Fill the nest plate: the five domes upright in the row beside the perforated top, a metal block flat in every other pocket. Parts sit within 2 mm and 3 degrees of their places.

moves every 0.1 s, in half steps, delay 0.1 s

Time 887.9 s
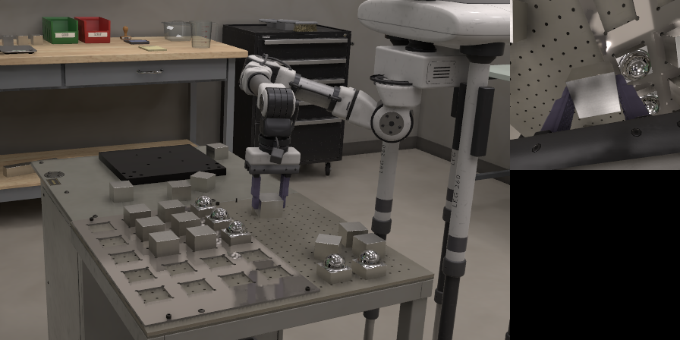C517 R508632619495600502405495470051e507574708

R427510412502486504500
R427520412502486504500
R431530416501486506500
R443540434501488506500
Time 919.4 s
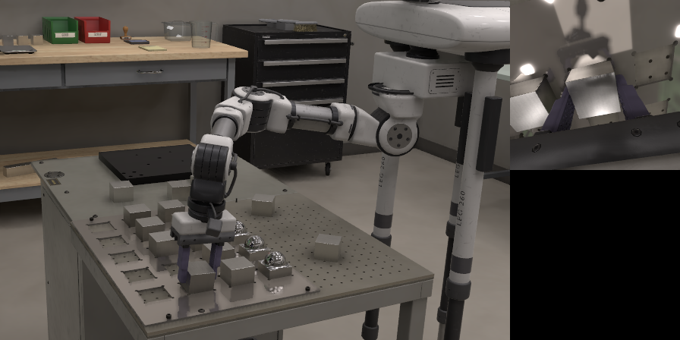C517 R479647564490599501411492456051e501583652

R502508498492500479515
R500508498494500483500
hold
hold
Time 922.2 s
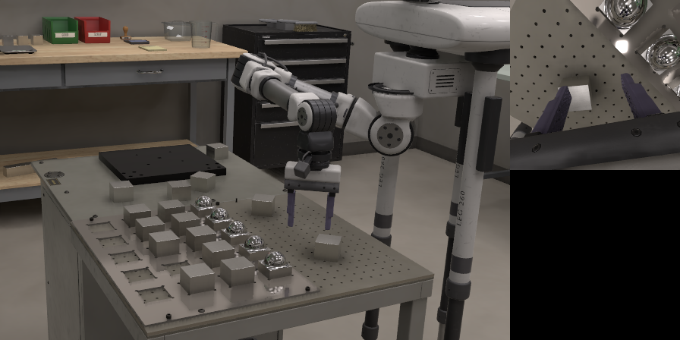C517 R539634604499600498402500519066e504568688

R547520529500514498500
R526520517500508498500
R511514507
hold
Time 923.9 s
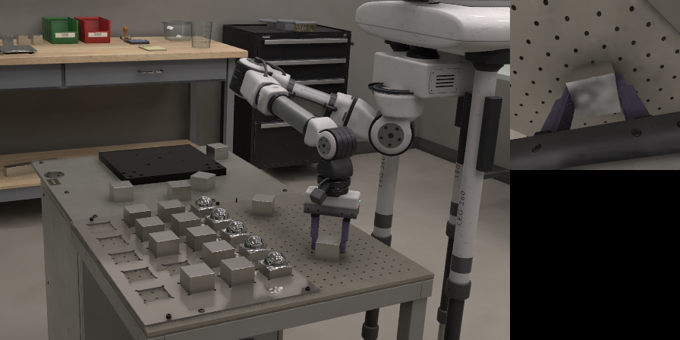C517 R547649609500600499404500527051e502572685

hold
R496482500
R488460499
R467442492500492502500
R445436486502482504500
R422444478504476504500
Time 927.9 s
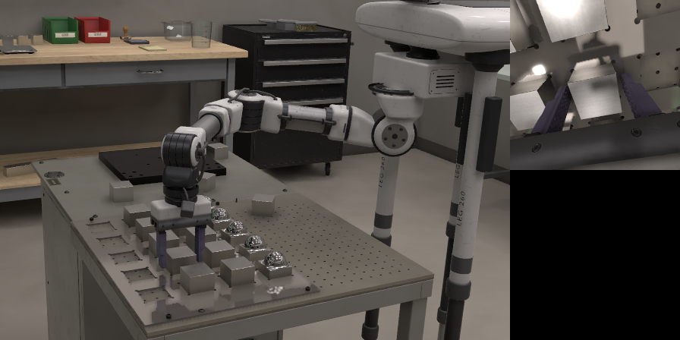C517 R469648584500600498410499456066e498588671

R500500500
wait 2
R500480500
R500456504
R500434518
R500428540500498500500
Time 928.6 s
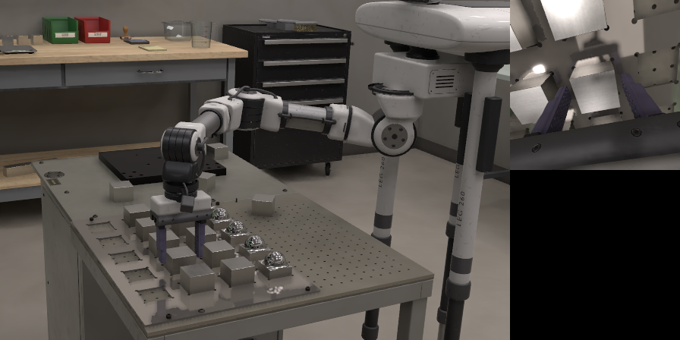C517 R469642585500600498410499456066e499584672

R502444573
R503470601
R506490615500498500500
R506498617
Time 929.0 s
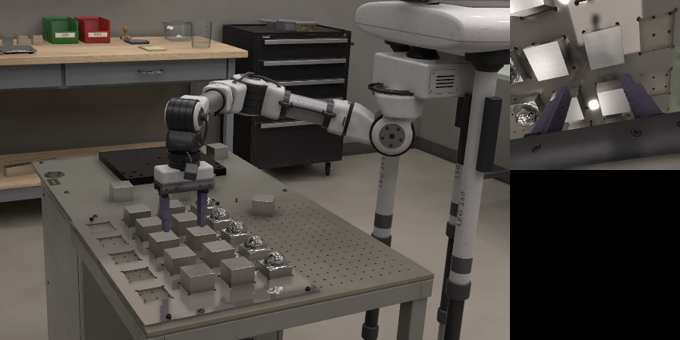C517 R470633601500600498411499455066e501580690

R506500617
R504502617502498498500
R504502617
R506500617500496500500
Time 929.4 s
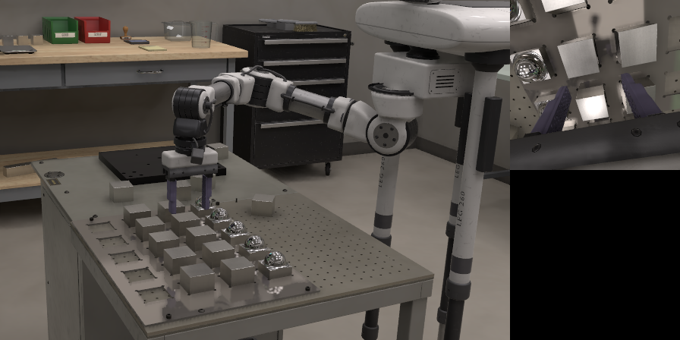C517 R471633628500600498411499454066e508580711

R507500619
R505502619
R506502617
R506500615502498500500
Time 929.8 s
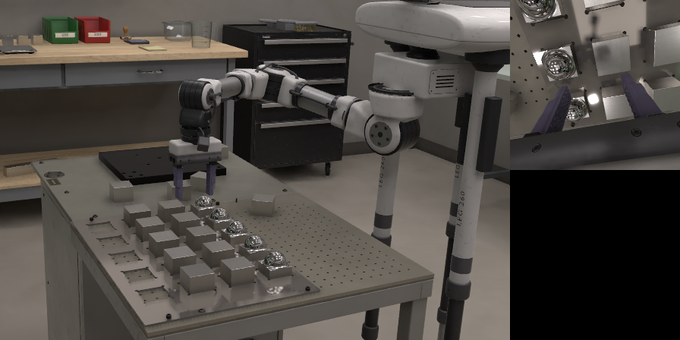C517 R472633653500600498412499452066e520581730

R506500617
R506500617e567514566
R506502617500498498500
R506502615500496498500
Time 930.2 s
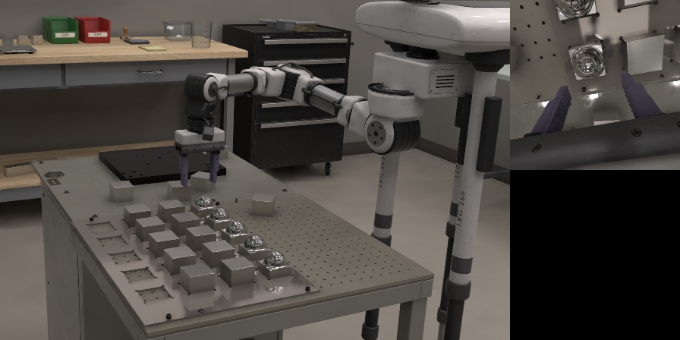C517 R473633674499600498413499451066e534584744

R506502617
R506500617
R506502617502498500500
R506502617
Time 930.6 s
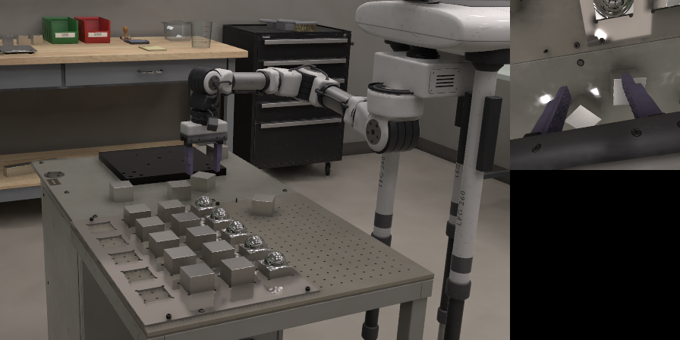C517 R474633698500600498414499450066e548586753

R508502617500498500500
R508502615500498500500
R506502615
R506502615
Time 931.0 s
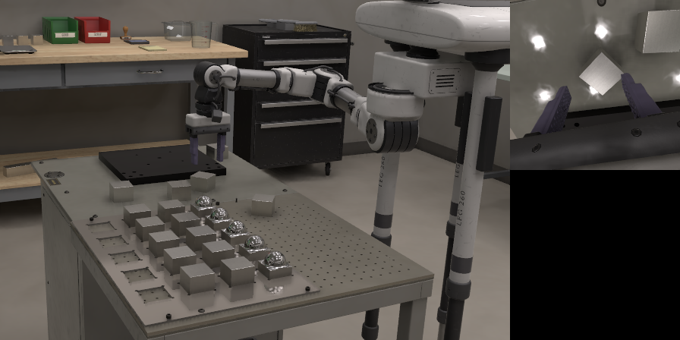C517 R475634722499600498415499448066e559587758

R506502617500498500500
R508502617
R508502615500498498500
R506502615502498498500
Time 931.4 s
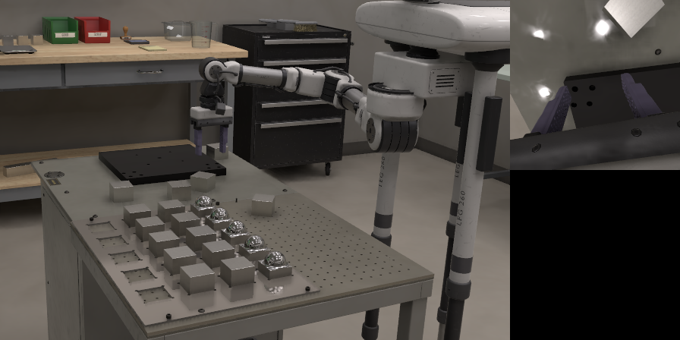C517 R476634749500600498415499447066e565588760

R506504615502498500500
R506506617
R506508615500498500500
R506510611
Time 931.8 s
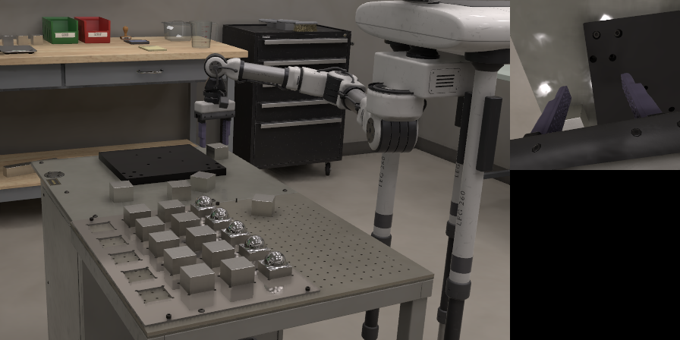C517 R477634771499600498416499446066e566589760

R505514599502498500500
R503516585502498500500
R500518558
R500518534
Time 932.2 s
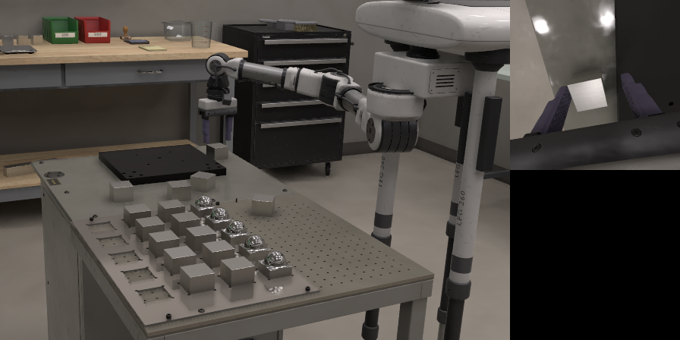C517 R478637790500600498417499445066e562590759

R500512514
hold
hold
hold
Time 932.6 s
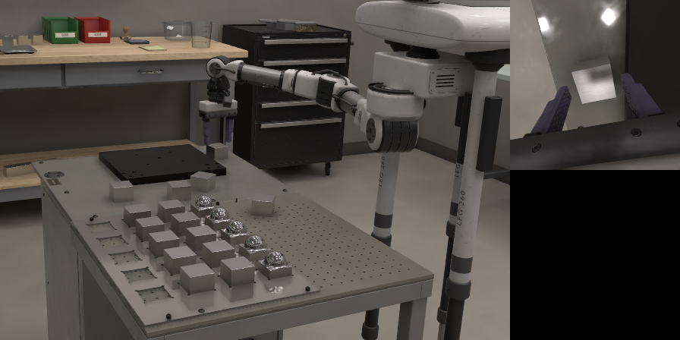C517 R478639793500600499417499445066e561591759

R498508502
R498516504
R498526504498500500500
R498530502
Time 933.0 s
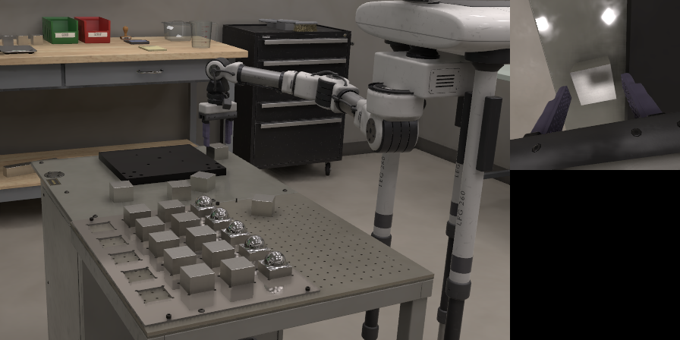C517 R478643794500600498417499445066e561592759

R500524500
R500514500500500500475
R502508500
R500506500
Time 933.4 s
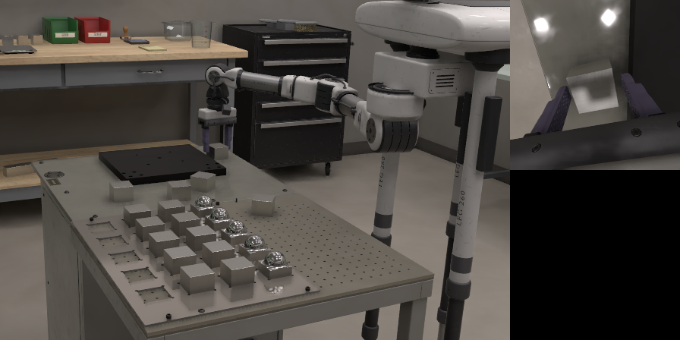C517 R478645794500600498417499445062e561594759

R500504500
hold
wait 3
R498482496
R495460487
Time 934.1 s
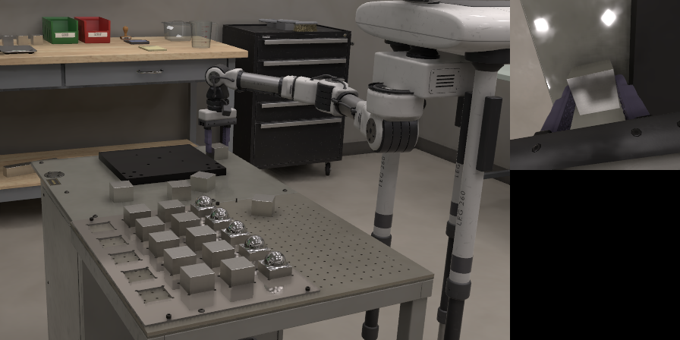C517 R478646794500600498417499445051e561594759

R486440466502500502500
R478436443502502502500
R468444420
R464458406500502502500e488488495
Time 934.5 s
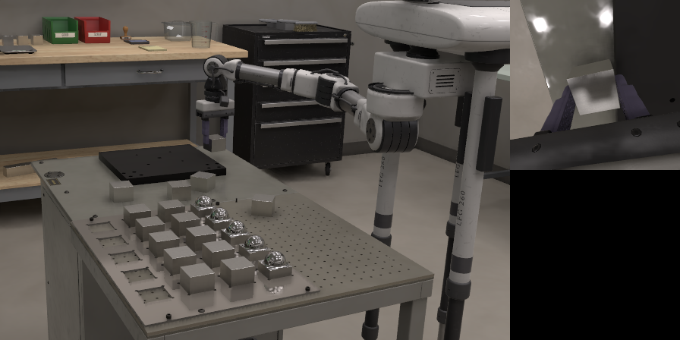C517 R475635785499600499416498445051e561588759

R459472397500502502500
R459482395500502502500
R459488393502502502500
R459492393502502502500
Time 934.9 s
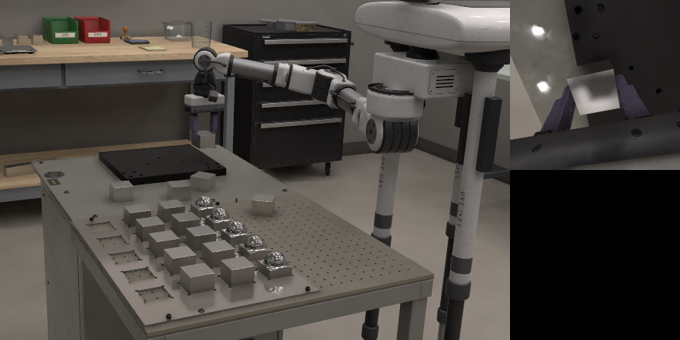C517 R467630764498600499416498446051e556587757

R459494395500502502500
R459496395500502502500
R459496393500504504500
R459496391
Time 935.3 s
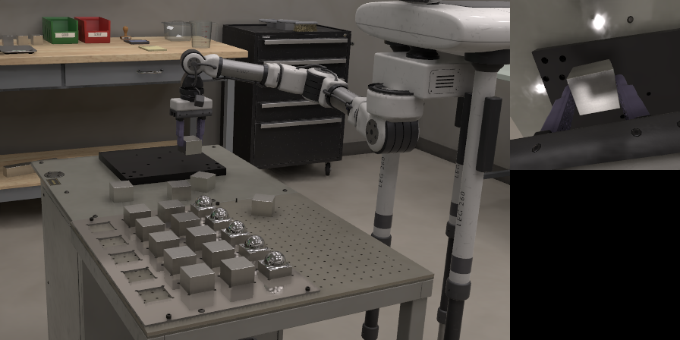C517 R458629742496600500415497448051e548586753

R459496393500502502500
R459498393502502502500
R459498393
R459496393500502502500
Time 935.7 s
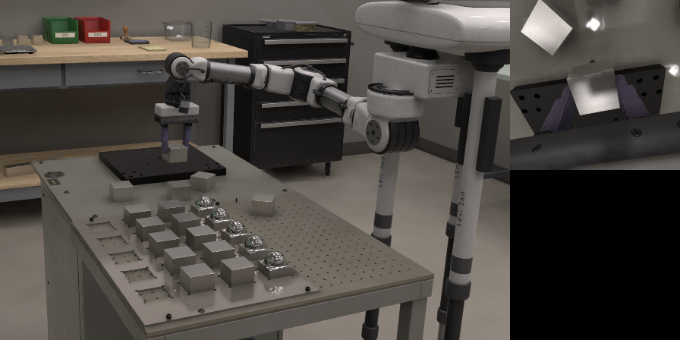C517 R450629720495600501414496450051e536585746

R459496393500502502500
R459498393502502502500
R459498393502502502500
R459496393500502504500
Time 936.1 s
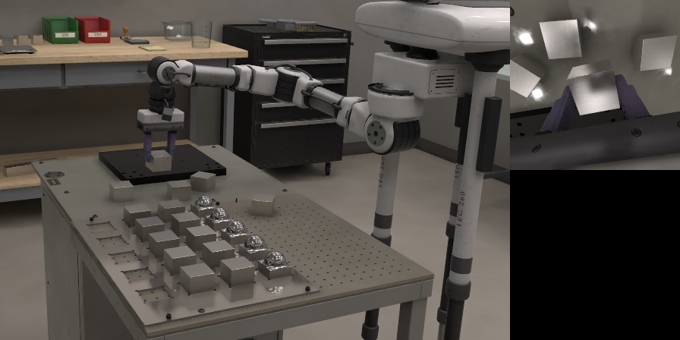C517 R442629697494600501413495451051e524583735

R459496393500504504500
R459498393
R459500393502502502500
R461502393502502502500
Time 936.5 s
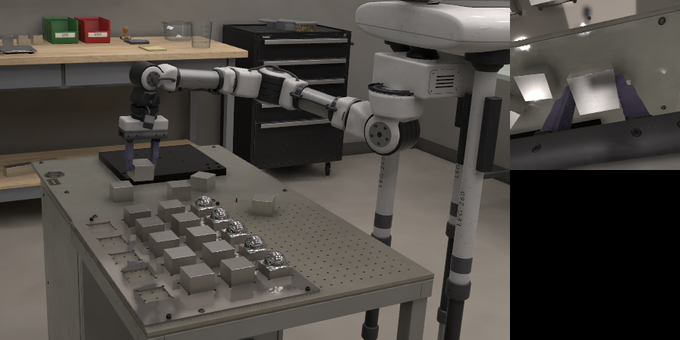C517 R432629672492600502412494453051e512583720

R461504393
R461508393500502504500
R461516395
R462526401502502502500
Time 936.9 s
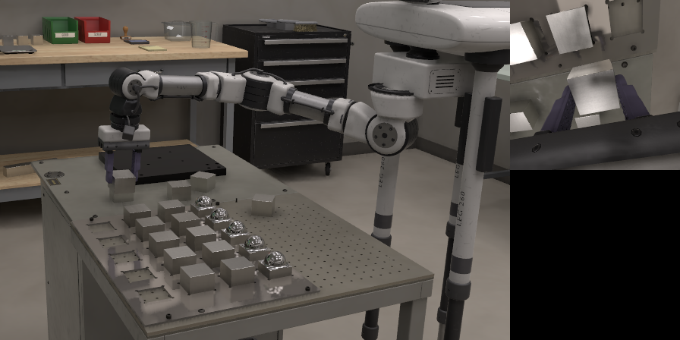C517 R424630650490600502411492454051e503583701

R470536420502502502500
R480542442
R489534471500502502500
R495524489
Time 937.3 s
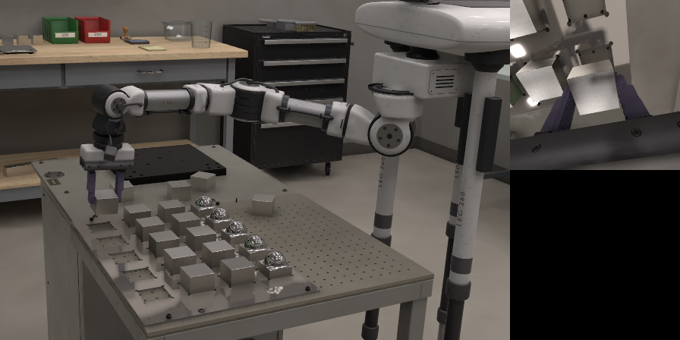C517 R420637638489599503411492455051e499587687

R498512500
hold
R500498500
hold
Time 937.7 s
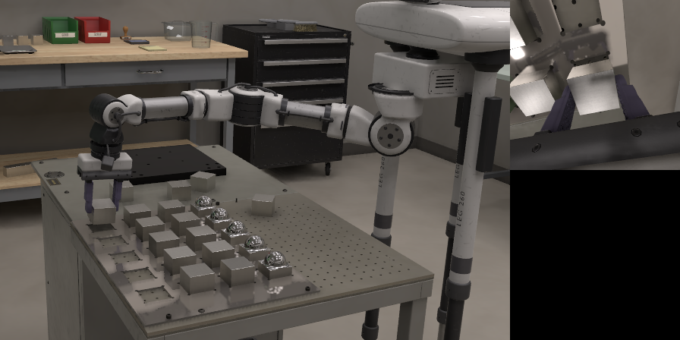C517 R419640637489599503411492456051e499588687

R500500500
R498510500498500502500
R496520500494500501500
R498520502
R500514500
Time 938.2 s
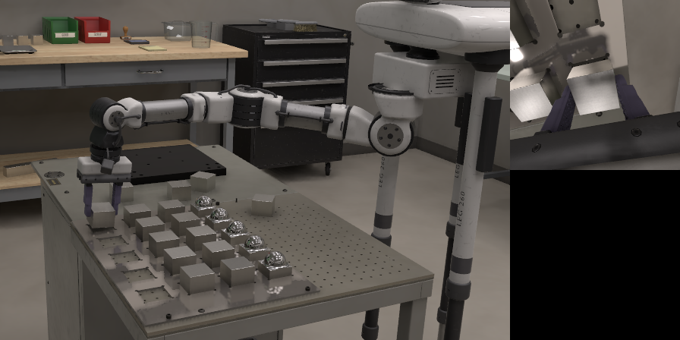C517 R418643637489599500411490456051e499590688

R506506497
R508502497498500496500
R504504498495500487500
R498510500494500479515
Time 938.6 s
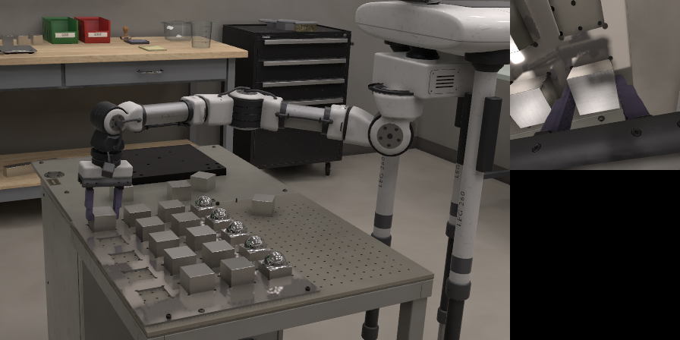C517 R419645637492600498410492456051e499591687

R500508500496498483500
hold
hold
hold
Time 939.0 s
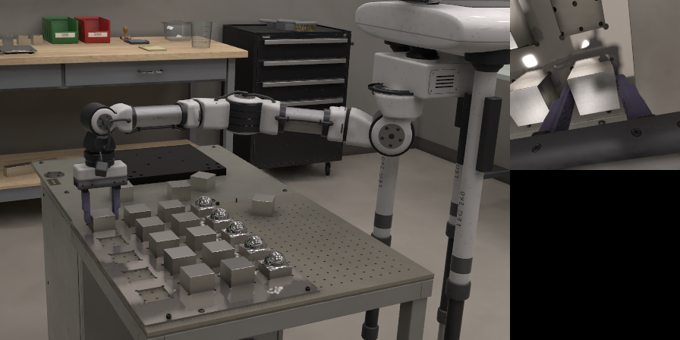C517 R419645637499600496410498456066e498593682

hold
hold
hold
R500480500
R500458504
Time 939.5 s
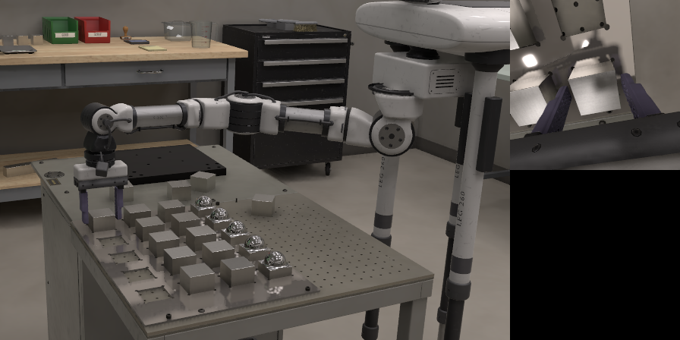C517 R419643637499600497410498456066e498592682

R500438522500502500500
R501434548
R503452581500504500500
R505476605500504498500
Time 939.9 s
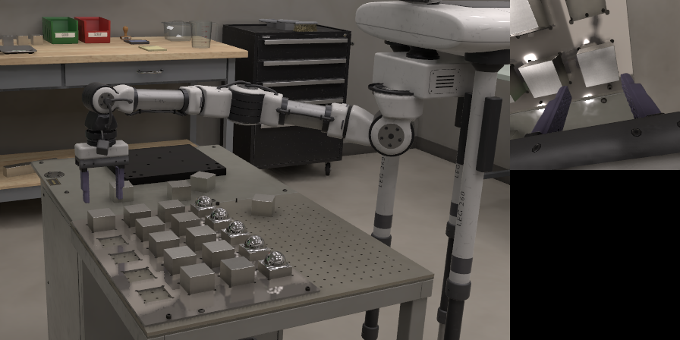C517 R420632649499600497410498457066e500586688

R506496615502506498500
R506500615
R506504617502504500500
R506506615500504498500
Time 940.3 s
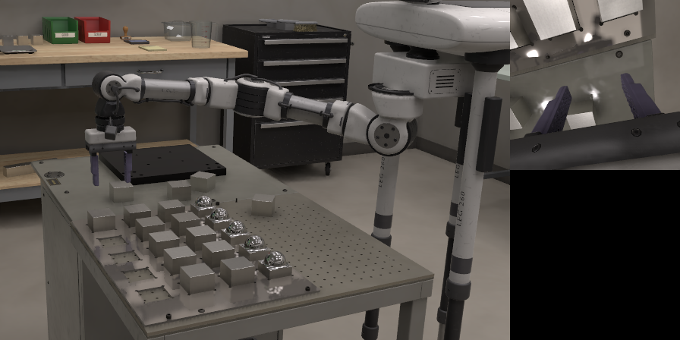C517 R420632673499600498408498460066e504586704

R505510601500504498500
R505514583
R504518557502502500500
R502520534
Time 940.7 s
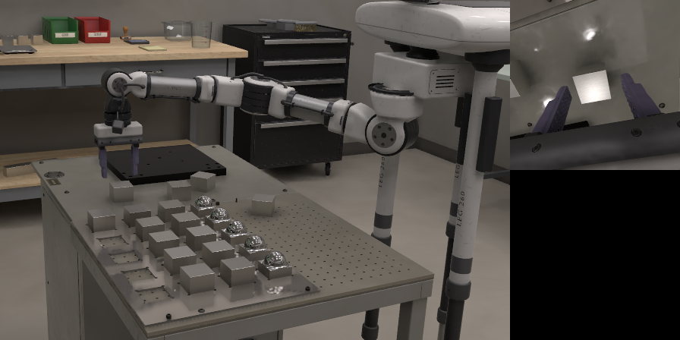C517 R421635688500600498408499462066e508587713

R500514514
hold
hold
hold
R500512500
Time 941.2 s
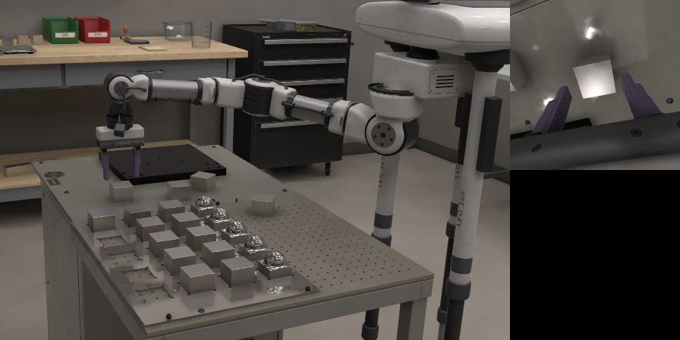C517 R421637689500600499408499462066e508588714

R498526500
R500540500
R500544498
R500536500
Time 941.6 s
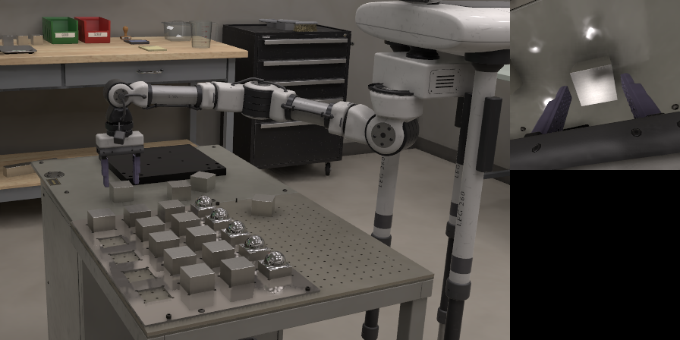C517 R421645689500600499407499462066e508591715

R500522498500502500476
R500512498
R500508500
hold
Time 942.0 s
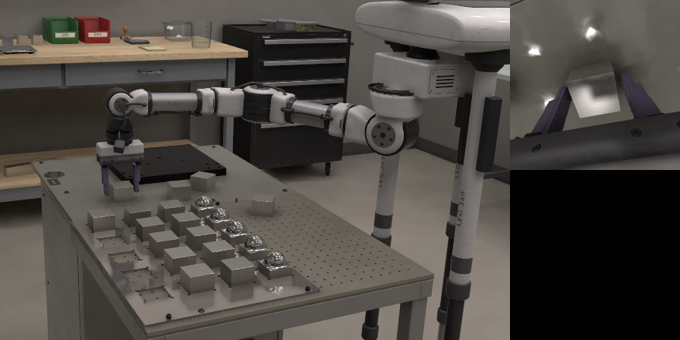C517 R421647689500600499407500463066e508593715

hold
hold
hold
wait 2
R500480496
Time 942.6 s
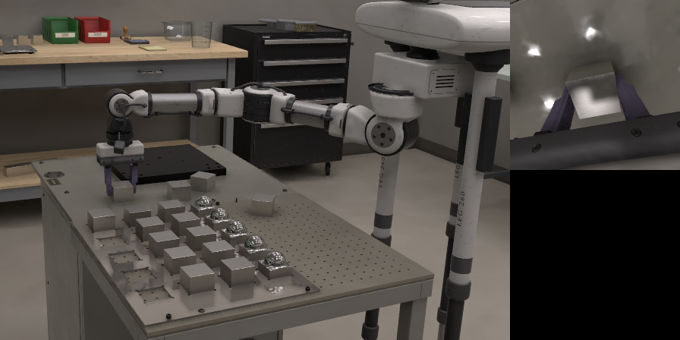C517 R421647689500600499407499463051e508593715

R501458488
R502436464500498502500
R506432442500496504500
R507440416502496504500
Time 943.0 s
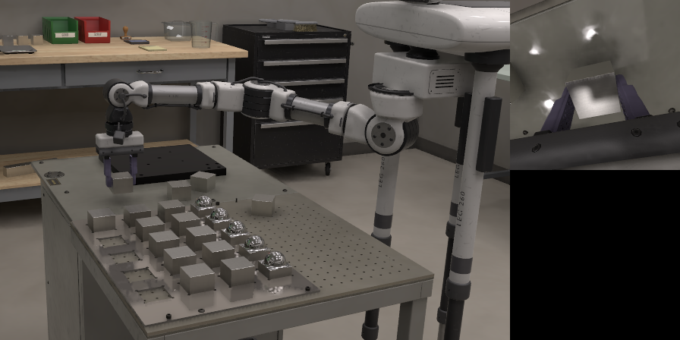C517 R422637683499600499408498462051e508588713

R509456398502498504500e484484464
R510472386502498504500
R512484387502496504500
R512492385502496504500
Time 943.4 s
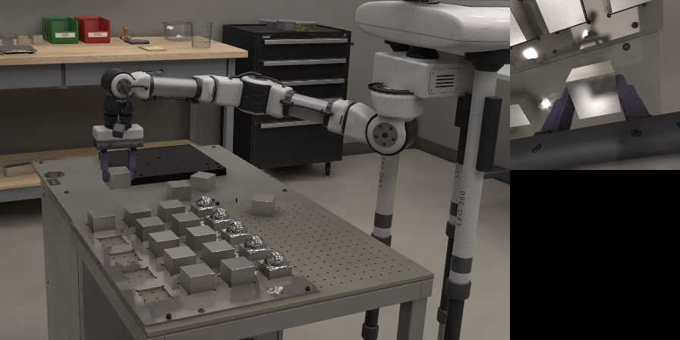C517 R424631661496600500409496460051e504585705

R512496385502496504500
R510502384501496506500
R510506384501498506500
R512516387502498504500
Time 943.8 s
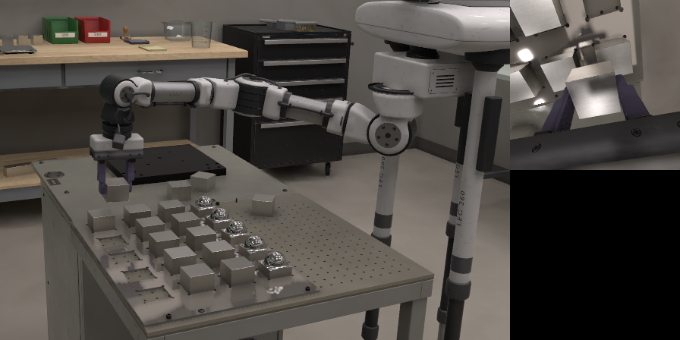C517 R427631637492600501410494458051e501584692

R512524393502496504500
R509536413502496504500
R507542438
R503538468500500502500
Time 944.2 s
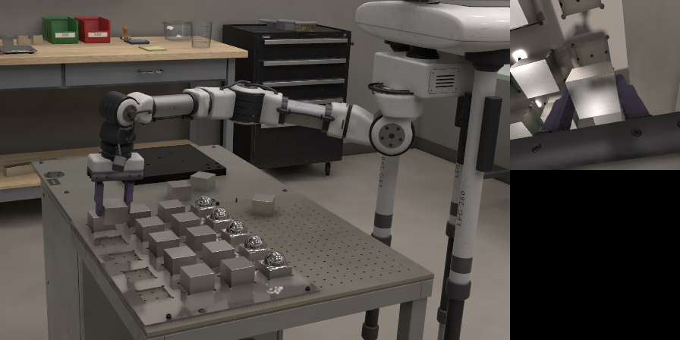C517 R429639617490599502411492456051e499587680

R501524488500500502500
R502510496
hold
R500500500
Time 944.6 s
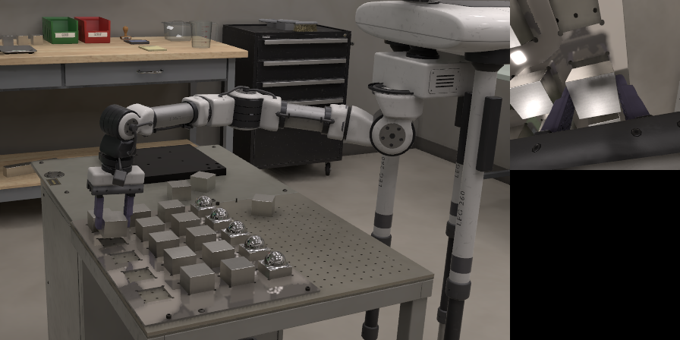C517 R429642617489599502411491456051e498589680

hold
R500500500
R500510500
R498520500500500502500
R498520500
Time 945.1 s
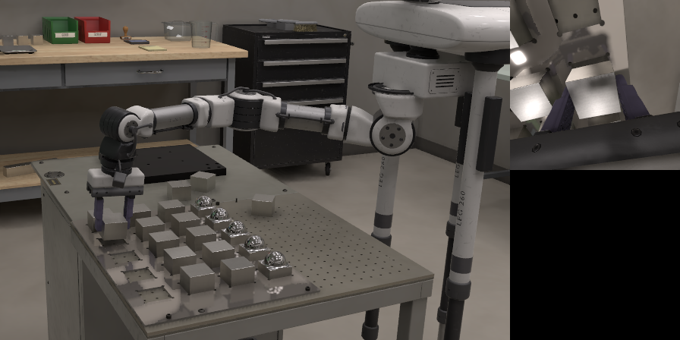C517 R429644617489599502411491456051e498590680

R500514500
R506506499498500500500
R508502497498500496500
R506504499495500487500
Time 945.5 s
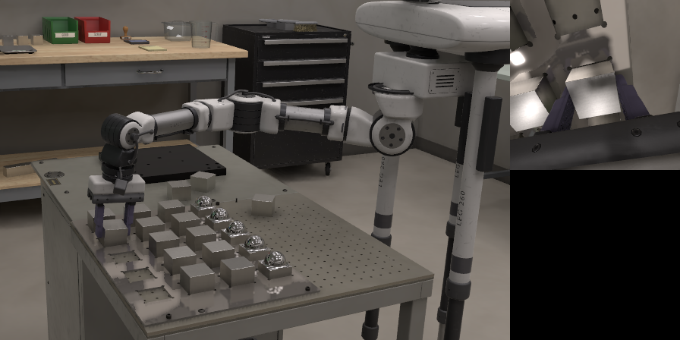C517 R429646616490600501411492456051e498591680

R500510500494500479515
R500508500496498483500
hold
hold
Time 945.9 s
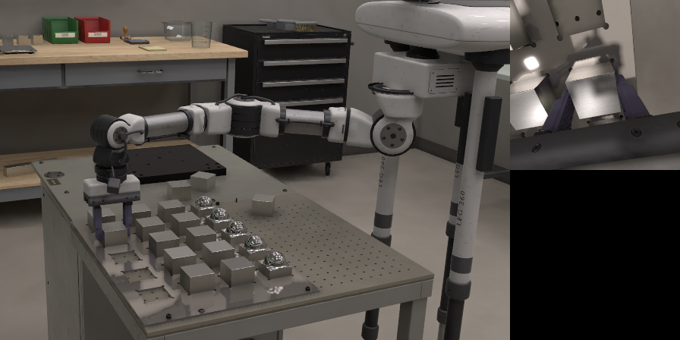C517 R429647616499600498410498456057e498593676

R502502500500500500500
hold
hold
hold
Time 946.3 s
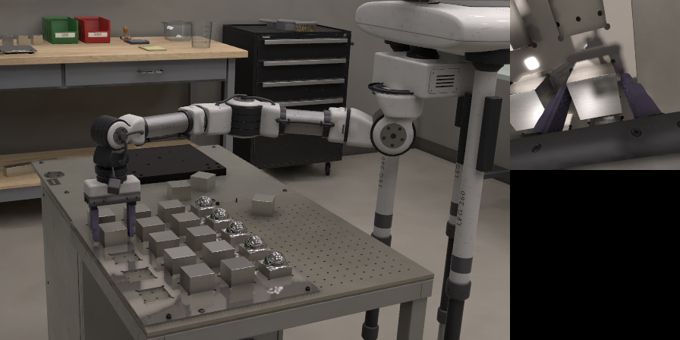C517 R429648616499600498410498456066e498593676

R500478500
R500456502
R503430508
R508422523500502500500
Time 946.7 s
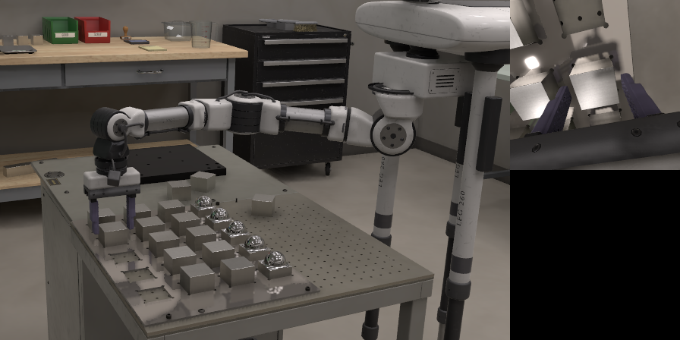C517 R429640617499600498410498456066e498589677

R518436554
R529464588500504500500
R537486605
R539496609498504500500
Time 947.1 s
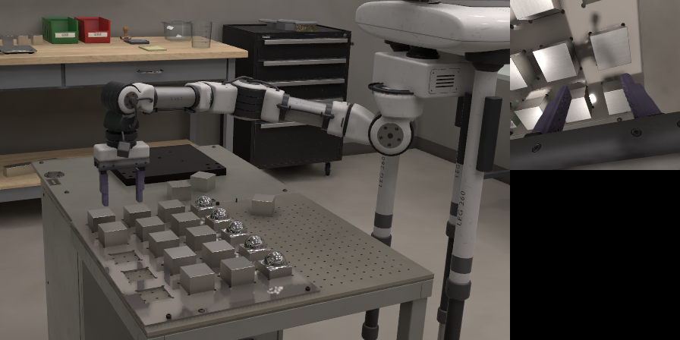C517 R435631632499600498409498458066e501584694

R539500609
R539500609500504498500
R541500609500504498500
R541502609500504498500
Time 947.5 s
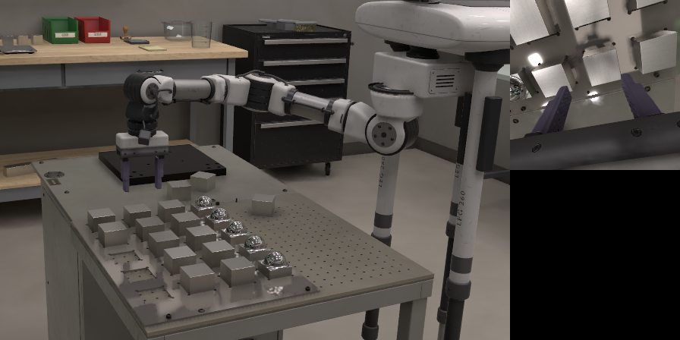C517 R443631654499600498408498460066e510584716

R539502609500504498500e555510586
R539504607500504498500
R539508607500504500500
R539510607500504500500
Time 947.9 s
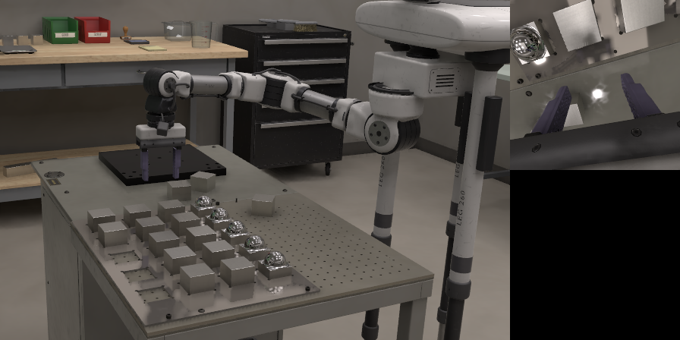C517 R452632680499600498407498463066e522586733

R534512594500504498500
R528516577
R521520551
R511520531
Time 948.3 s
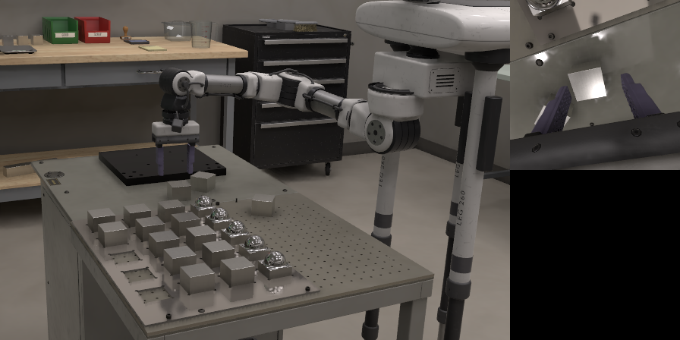C517 R457635693500600498407499464066e532588744

R505514513
R502506504500502500500
hold
hold
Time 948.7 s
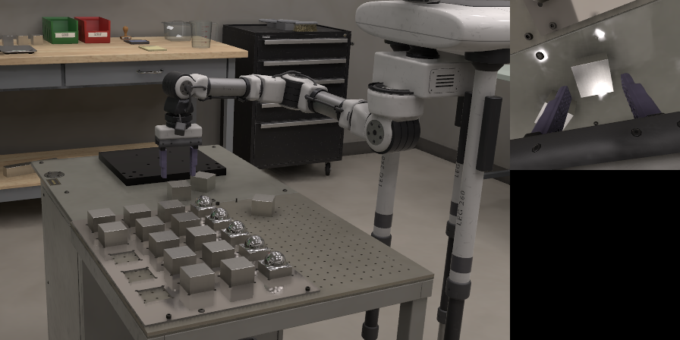C517 R458637695500600498406499465066e533589745

R502512500502500500500
R502528498
R502542498
R502546498
